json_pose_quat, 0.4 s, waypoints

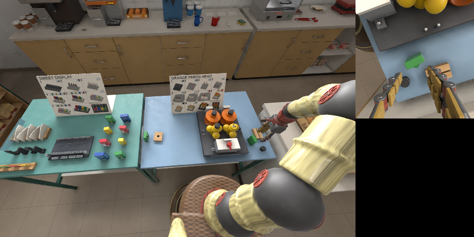R 452 -327 132, 1 1 -100, 99 -15 1, 55. Base. Camera 46 192 927, 53 3 -84, 6 -100 0
{"arm": {"position": [0.452, -0.327, 0.132], "rotation": [0.001, -0.760, -0.650, -0.006], "gripper": 0.055}, "base": [0.000, 0.000, 0.000]}

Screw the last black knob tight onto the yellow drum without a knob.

{"arm": {"position": [0.407, -0.382, 0.061], "rotation": [-0.002, -0.607, -0.795, -0.001]}}
